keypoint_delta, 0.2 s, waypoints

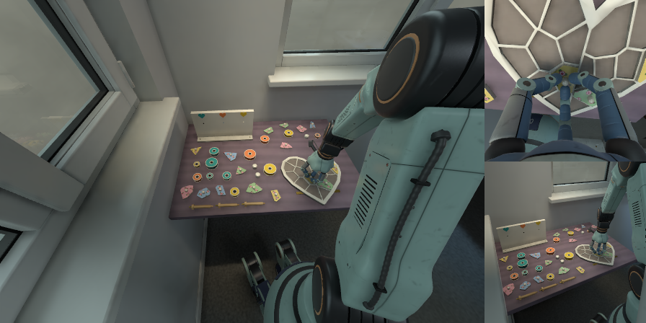R 303 601 379, 0 100 0, 95 0 -30, 14, tips 0 -14 146, 13 7 146, -13 7 146. Base. Camera 632, 0 79 61, 100 0 0

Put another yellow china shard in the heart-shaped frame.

R500499500496500501504500499t500500500i501500500m499500500
